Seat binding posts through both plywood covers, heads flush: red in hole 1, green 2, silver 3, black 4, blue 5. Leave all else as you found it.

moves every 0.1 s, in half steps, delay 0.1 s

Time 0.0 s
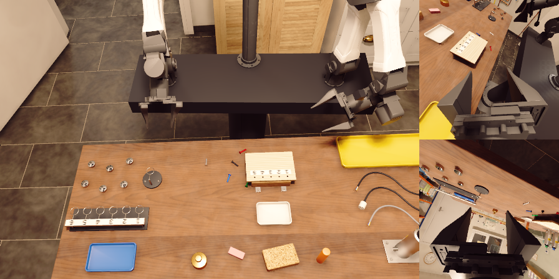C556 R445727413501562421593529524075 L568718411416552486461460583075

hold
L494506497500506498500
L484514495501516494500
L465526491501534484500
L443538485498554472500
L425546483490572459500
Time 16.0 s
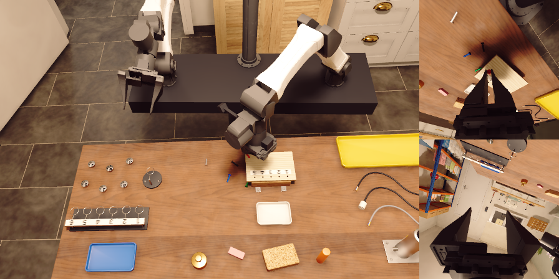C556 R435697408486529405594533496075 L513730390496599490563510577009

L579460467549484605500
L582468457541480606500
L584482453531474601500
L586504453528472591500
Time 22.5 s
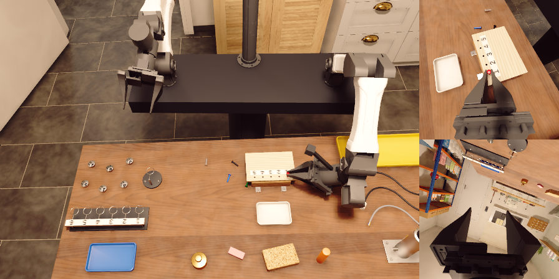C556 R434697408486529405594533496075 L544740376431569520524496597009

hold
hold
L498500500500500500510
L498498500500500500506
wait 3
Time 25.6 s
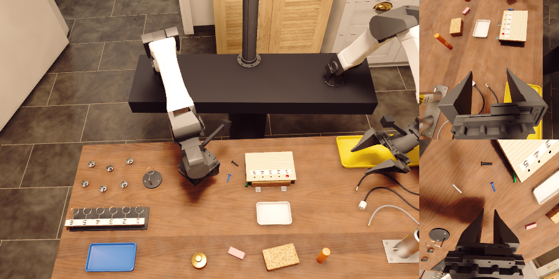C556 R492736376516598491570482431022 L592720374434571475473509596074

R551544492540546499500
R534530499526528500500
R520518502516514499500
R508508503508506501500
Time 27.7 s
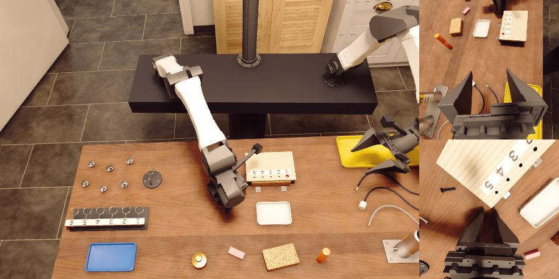C556 R512749371518598506565492424022 L592720374434571475473509596074

R494502495
hold
R496504500500500502500
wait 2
R507520509504502502500
R517532518508504505500
R518540522510504505500
R518544524512502505500
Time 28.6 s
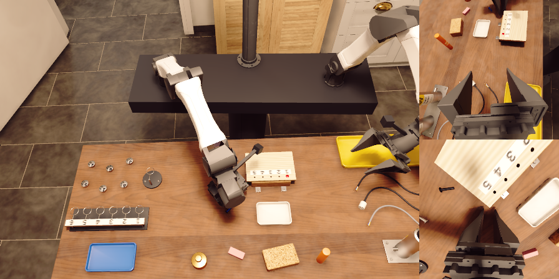C556 R512749370518598505565492424022 L592720374434571475473509596074

R514546523
R506542519510500505500
R501532512
hold
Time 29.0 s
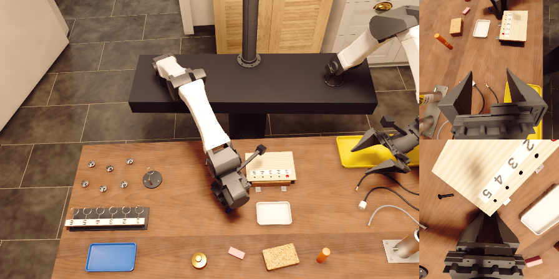C556 R514752372517598508565495424022 L592720374434571475473509596074

R499516506504502502500
R498506500502502500500
R498502500
hold
R500504500500500500500
hold
hold
R508502505500498500500
R511500507
R508500505
R502500502
R500500500500500500500
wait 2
R505510506504500496500
R509518513508500495500
R505526514510500497500
R499532514510500501500
R497530510506500503500
R497520506504500502500
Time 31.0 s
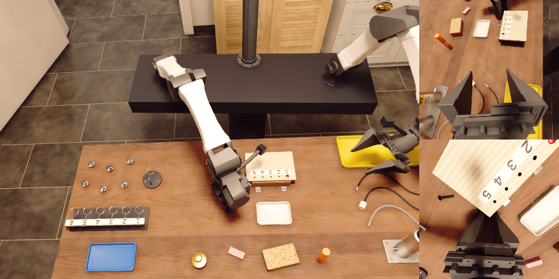C556 R515752373518598509564495424022 L592720374434571475473509596074

R500510504502500502500
R502502500500500500500
R502500500
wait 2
R500500500500500500491
R500500500500500500487
hold
R500500498500500500495
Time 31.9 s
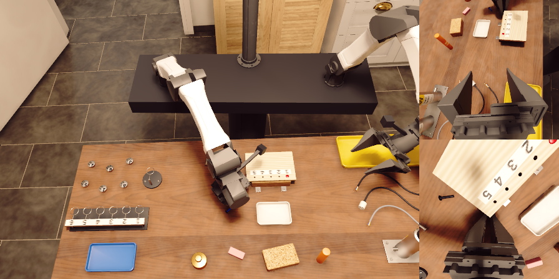C556 R515752373518598509564495424009 L592720374434571475473509596074

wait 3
R486490495500504500500
R469480489498506500500
R440472479496504502500
R408462470490496503500
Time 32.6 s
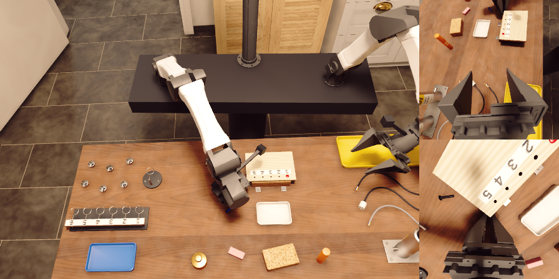C556 R513752372518598509564495423008 L592720374434571475473509596074

R384456468480466504500
R380452475469432505500
R407452490463402507500
R438460501461384509500
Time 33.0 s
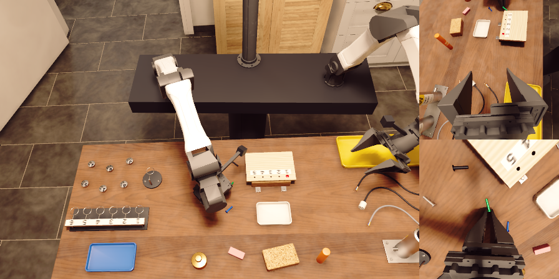C556 R498749369516599506572493430008 L592720374434571475473509596074

R459470504465376511500
R469476505467376511500
R474480504471376514500
R474480504475378514500
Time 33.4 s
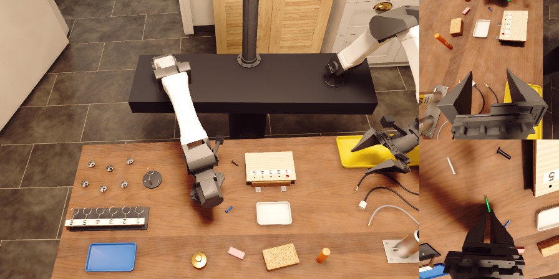C556 R492747371511599499597490476008 L592720374434571475473509596074

R474476500477378516500
R474476496479380516500
R476476498480380518500
R478478498484378519500
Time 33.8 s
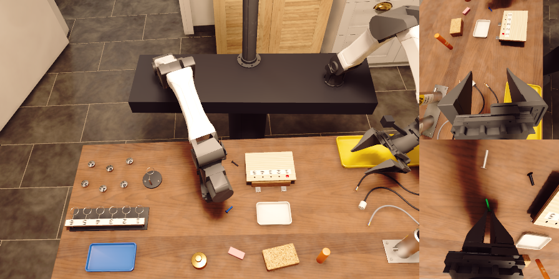C556 R489747373505600497596496529008 L592720374434571475473509596074

R482480498486378519500
R484482499490378519500
R484484499494380520500
R486486499496380520500
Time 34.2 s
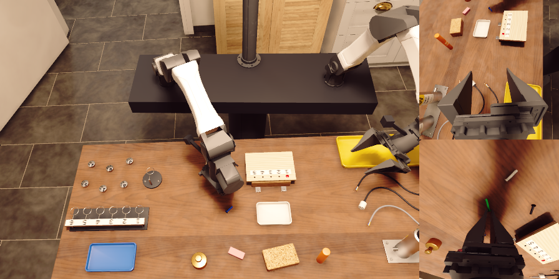C556 R487747375499600496568503573008 L592720374434571475473509596074

R486488499500382520500
R486496501504386520500
R485518507510398519500
R485538513514416519500
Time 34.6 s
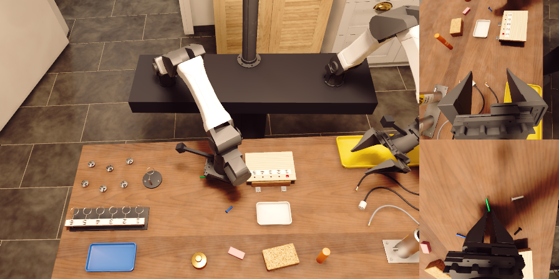C556 R485749378492600499523503597008 L592720374434571475473509596074

R489538511513446515500
R496530504507474509500
R498524498503492506500
R496526500
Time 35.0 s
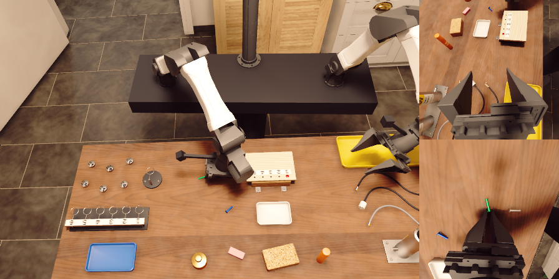C556 R484752380487599502498498600008 L592720374434571475473509596074

R498526502
R498522500
R500514498500500502500
R500506496500502500500
R500504496
hold
R502504496498502498500
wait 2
R502504496498502500514
hold
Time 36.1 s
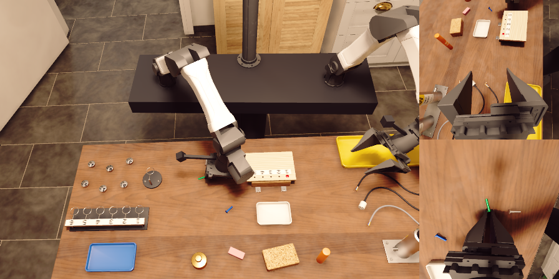C556 R483753380486599503499497600008 L592720374434571475473509596074

hold
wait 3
R498492496496502498500 L491488493485512489500
R490476495494502497500 L479486492472526477500
R480454494489506493500 L451488492455550466500
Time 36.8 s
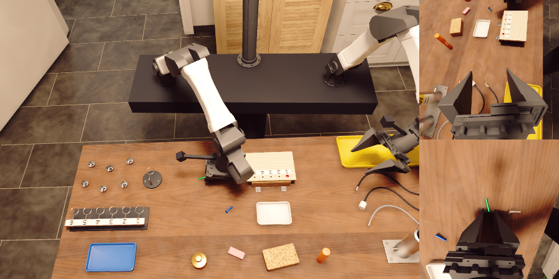C556 R483753380486599503499497600022 L592720374434571475473509596074

R466426495483510490500 L422494491442570455500
R441396489475516486500 L400506491436586454500
R419374481465524483500 L394522491436592454500
R397368479462530481500 L395528489435592458500
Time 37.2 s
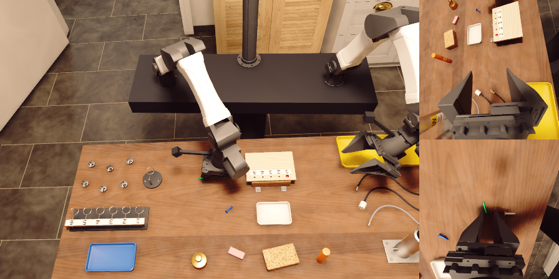C556 R479748382487599500502500600022 L581721374437575479500527596074

R385374484459534482500 L397530487435592460500
R379384487459536484500 L395532485433592462500
R378392489459536486514 L393534485433592464489
R378396491459536488500 L391536484433592466500
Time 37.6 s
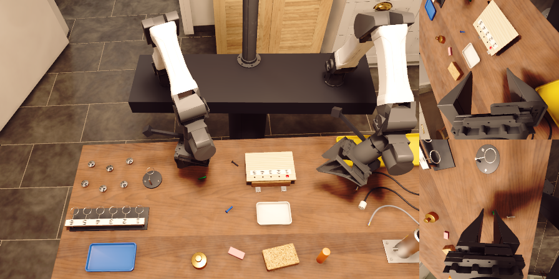C556 R462728379493598483519518597022 L563723375441579484545549575074

R380396492459536488526 L389534484433592468488
R385388488457536490500 L385534484432590472500
R395386483457532492516 L383534484430590474489
R415400485462526495500 L377534483430590476500
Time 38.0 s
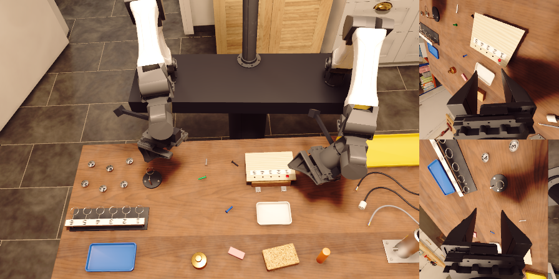C556 R443713379492594466538534586053 L544726375444582486576557532051

R437420486470518495506 L373536483428590476489
R463442487478512496500 L369536481426590477500
R483460488 L365536480424590479491
R499480494492500497500 L363538482424588479500
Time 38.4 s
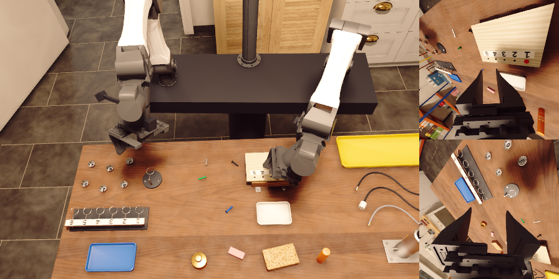C556 R431703378488589455548545575075 L524730377445582485583552480029

R506494499496498498500 L359540482421588481500
R506496499498498498500 L355542483421586481500
R506496499 L353544487421584483500
L354548489425578485500
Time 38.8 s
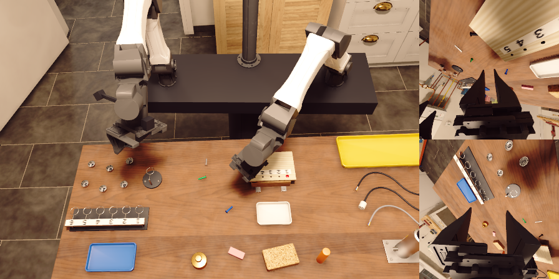C556 R430702378488588455549545575075 L503734378444581482567532433020

L362550494431570486500
L386550496445556489500
L414548496461540493500
L448538493
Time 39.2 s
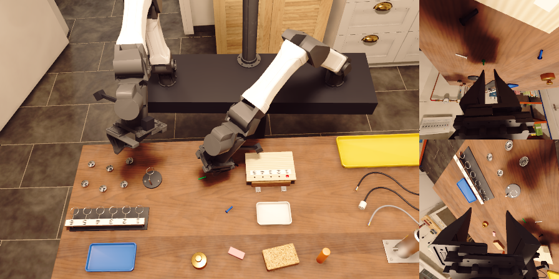C556 R430702378488588455548545575075 L482741381441578479539505408020

R504496498 L475526492488510497500
L489510491494502499500
L495496492498500502500
hold
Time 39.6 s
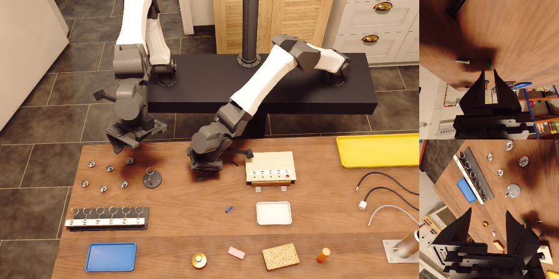C556 R430702378488588455548545575075 L477745382440577479530498405020

hold
L505520494498498496500
L512542495499496490500
L514552495501494488500
L514556497
L506552497503494492500
L499538494502494498500
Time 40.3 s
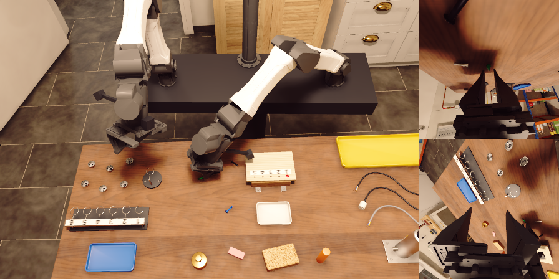C556 R430702378488588455548545575075 L478748382442579478531497405020

L499528494500496498500
L502526496500498498500
L498516498500500500500
L494502497500500502500
L494500497
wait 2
L488508503504500504500
L485516507505500506500
L492524505506500503500
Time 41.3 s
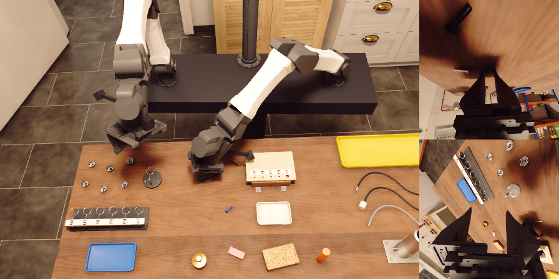C556 R430702378488588455548545575075 L478750382443580479532497405020

L500532504504500498500
L504528502502500496500
L502520500
L500508500500500500500
L496500498
L496498498498500502500
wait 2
L498498500500500502492
L498498500500500500489
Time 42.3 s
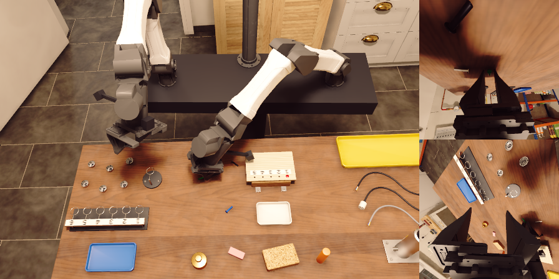C556 R430702378488588455548545575075 L478749382443579479532498405020

hold
L496498500500500500495
L498498500500500500495
hold
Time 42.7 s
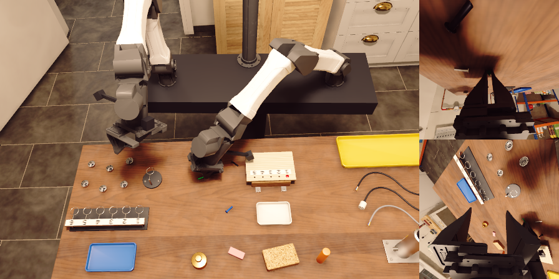C556 R430702378488588455548545575075 L478749383443579479532498405009

hold
L507478511510492505500
L520456520525482508500
L548432524549462512500
L574408525571440516500
L595398510583424519500
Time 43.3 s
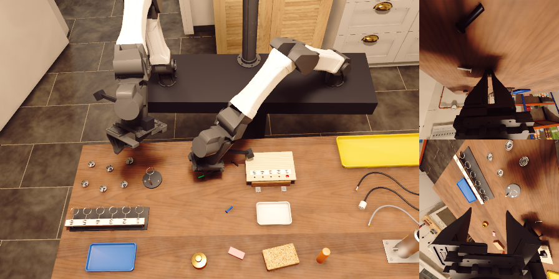C556 R430702378488588455548545575075 L479748384443580482536505407009

L604402501589414518500
L604424503593414514500
L599444513597416511500
L592460522600418507500
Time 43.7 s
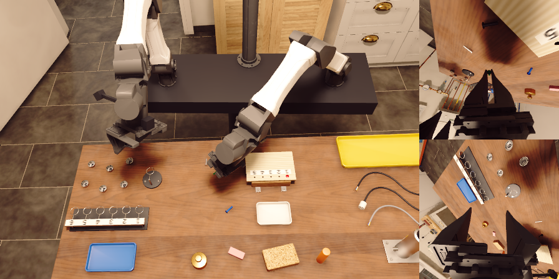C556 R430702378488588455548545575075 L493735380440579487564537432009

L588464524600420505500
L584476521602418503500
L583492519604418501500
L581496515604418501500
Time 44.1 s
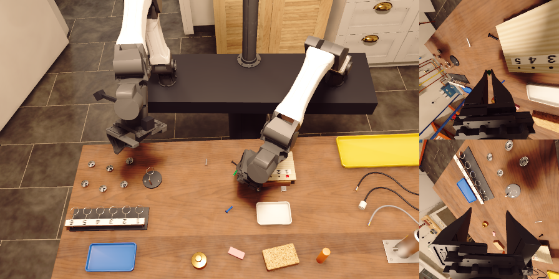C556 R430702378488588455548545575075 L507733379442581498580557480009

L579500513604418499500
L577506515606420499500
L577512517608422499500
L573514516608424499500
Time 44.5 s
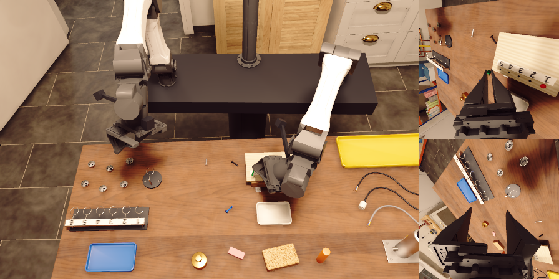C556 R430702378488588455548545575075 L520731377439579508576555533009

L571514514606426499500
L565516512600430499500
L557522511592436500500
L545528510578450501500
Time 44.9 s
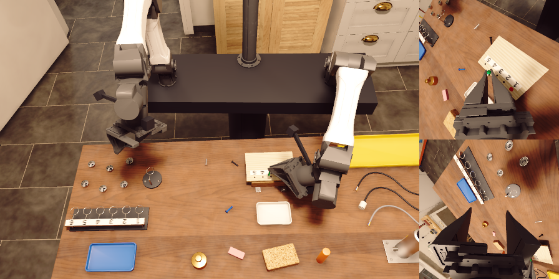C556 R430702378488588455548545575075 L531732376435573520557531576009

L533534509560462501500
L518530506540478501500
L506522503522488502500
L500508500508496501500
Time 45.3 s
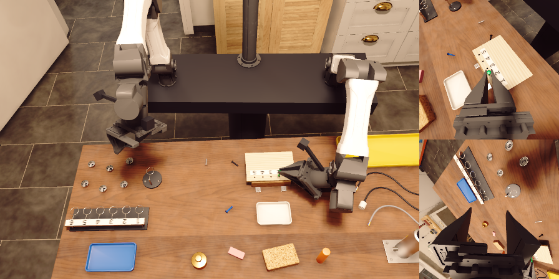C556 R430702378488588455548545575075 L538736376431568526540506591009

L498500498500498500500
L498498498
hold
L498498498
hold
L498500498500500500500
L496512498497502492500
L496524500495504484500
L508530501494504477500
L516532501494506477500
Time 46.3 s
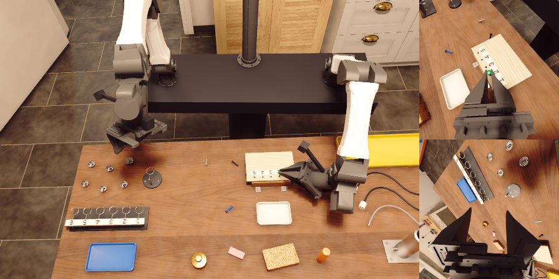C556 R430702378488588455548545575075 L538737377432568527540504592009

L512518501497504486500
L506508501499502494500
L504506500
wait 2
L496496502496504504500
L492488503493506511500
L492496503497506510500
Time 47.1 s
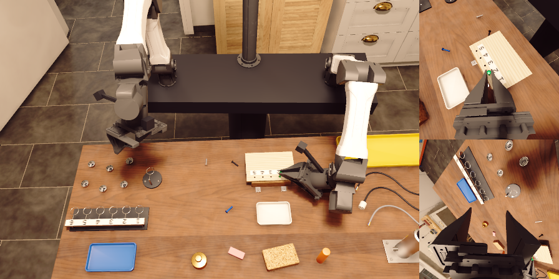C556 R430702378488588455548545575075 L538738377434571527541504591009

L494506505501502506500
L495514506506500505500
L495520506508500503500
L495522506
hold
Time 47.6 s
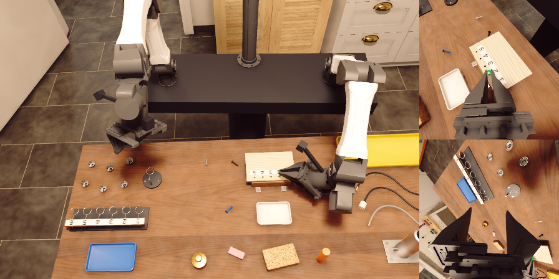C556 R430702378488588455548545575075 L538738377434570527542505591009

hold
L498518504
L498512502502500500500
L500506502500500498500
L500506500
hold
L500506502
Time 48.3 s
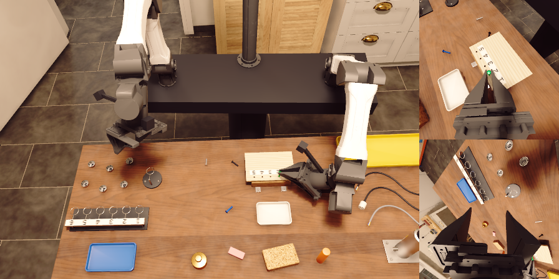C556 R430702378488588455548545575075 L538738377433569527542505591009

hold
L500504502500502500500
L496496502498502504500
L494490499497502508500
L494498501499502506500
L496508504504500504500
L496514504506500503500
L495518506508500503500
L495520506
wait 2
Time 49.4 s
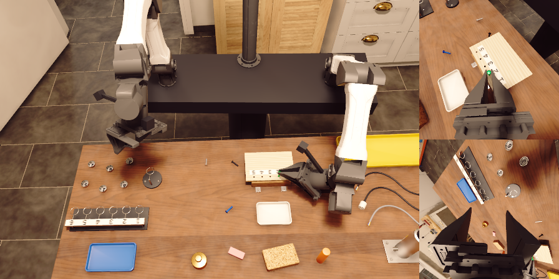C556 R430702378488588455548545575075 L537738377432568528542505591009

L498516504
L500510502502500500500
L500506500500500498500
L500504500
hold
hold
L498508502502500500500
L498510502504500502500
L498514504506500503500
L498518504
L495518506508500503500
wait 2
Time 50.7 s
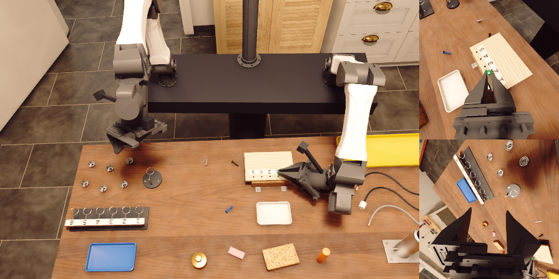C556 R430702378488588455548545575075 L537738377431567528541505591009

L498514504
L500510502502500500500
L500504500500500498500
hold
L500504500
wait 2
L498508502502500500500
L496510502504500502500
L496514504506500503500
L497518506
L497518506508500503500
hold
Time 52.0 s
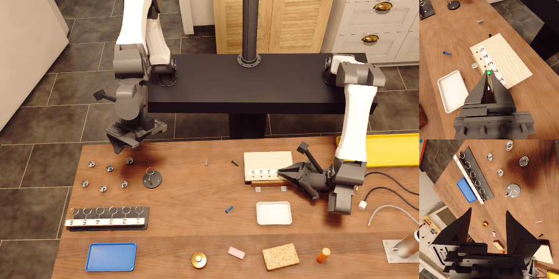C556 R430702378488588455548545575075 L537738377431566528541504591009

L497516506
L498514504
L498510502502500500500
L500502500498500500500
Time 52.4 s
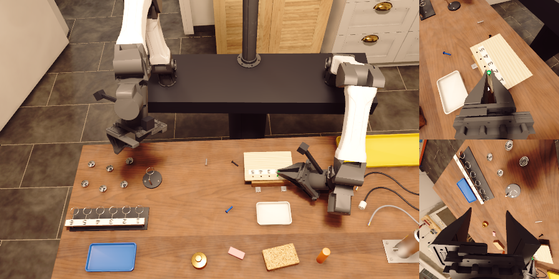C556 R430702378488588455548545575075 L537739378430565529541504591009

L500500498
hold
L500500500
hold
L500500500500500498500
L502506498503496494500
L504510496507494489500
L502512498509494493500
L498514502506496499500
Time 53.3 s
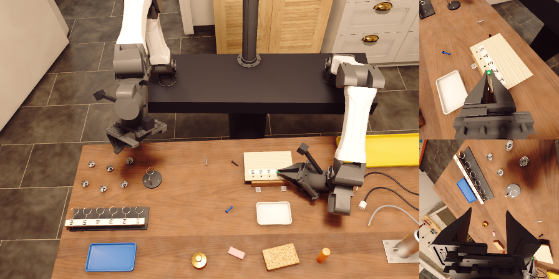C556 R430702378488588455548545575075 L537739377430566529540503592009

L498514504506498503500
L497518506506500503500
hold
L495518506
L495516506506500503500
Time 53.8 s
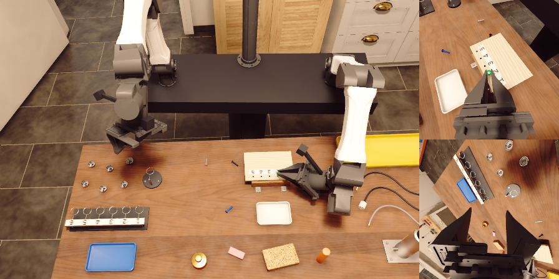C556 R430702378488588455548545575075 L537739377430566529539501592009

hold
L498508502502500502500
L500502500500500500500
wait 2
L498492498496500500500
L497484494494500499500
L495490488489500489500
L494496481484498481500
L495496484485498485500
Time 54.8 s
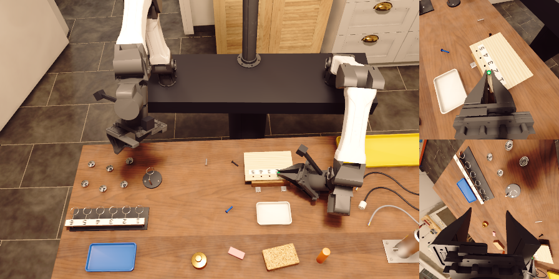C556 R430702378488588455548545575075 L537740377431566529539500592009

L497492492491500493510
L498492498496500500506
L502500502502500500500
hold
